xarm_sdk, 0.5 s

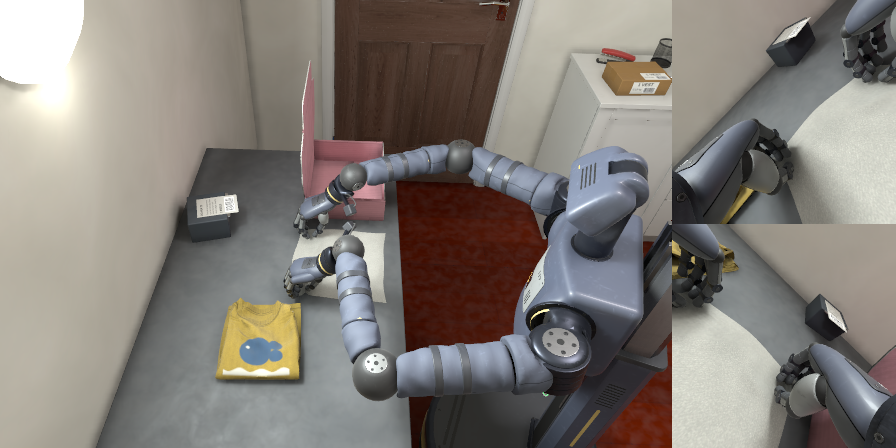R 710 -81 813, 5 3 -100, 88 47 5, 7, tips 16 40 121, 21 60 124, 4 65 124, -13 62 122, -28 64 109. L 646 102 813, 5 1 -100, -99 -15 -5, 8, tips 16 -40 121, 21 -61 123, 4 -64 124, -12 -62 122, -28 -65 109. Base. Camera 255 853 1879, 27 -66 -70, -92 -39 1
right.set_servo_cartesian([710.3, -81.1, 813.0, 176.9, -0.3, 118.4])
right.set_gripper_position(66)
right.move_thumb(16.0, 39.9, 121.3)
right.move_index(21.1, 60.1, 124.0)
right.move_middle(4.0, 64.6, 124.2)
right.move_ring(-12.6, 62.4, 121.9)
right.move_little(-27.5, 64.3, 109.3)
left.set_servo_cartesian([646.5, 102.1, 812.8, -177.1, -0.1, -81.5])
left.set_gripper_position(67)
left.move_thumb(16.5, -39.9, 120.8)
left.move_index(21.0, -61.2, 123.4)
left.move_middle(4.2, -63.6, 123.7)
left.move_ring(-12.5, -62.4, 121.6)
left.move_little(-27.9, -64.7, 109.2)
base.move(0.0, 0.0, 0.0)

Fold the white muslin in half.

right.set_servo_cartesian([705.7, -83.8, 810.6, 176.9, -0.3, 118.4])
right.set_gripper_position(0)
right.move_thumb(16.6, 46.7, 119.7)
right.move_index(21.1, 55.6, 123.2)
right.move_middle(3.9, 60.1, 124.1)
right.move_ring(-12.6, 59.4, 121.9)
right.move_little(-27.6, 61.0, 109.3)
left.set_servo_cartesian([641.3, 100.8, 810.2, -177.0, -0.2, -81.5])
left.set_gripper_position(0)
left.move_thumb(16.2, -44.6, 120.0)
left.move_index(21.0, -57.4, 123.2)
left.move_middle(4.0, -59.6, 123.5)
left.move_ring(-12.5, -60.2, 121.6)
left.move_little(-27.9, -62.9, 109.3)
